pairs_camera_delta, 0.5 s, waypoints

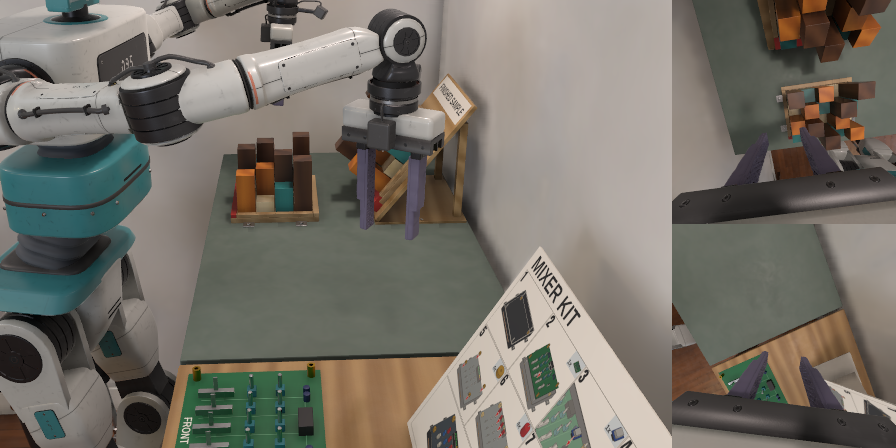R 74 0 1070, -1 91 42, 87 21 -44, 58. L -131 -291 1744, -8 91 41, 7 42 -91, 58. Camera 675, 1 -91 -42

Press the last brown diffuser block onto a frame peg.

R: position x=+1 y=+0 z=+0 | L: position x=-18 y=-19 z=+5
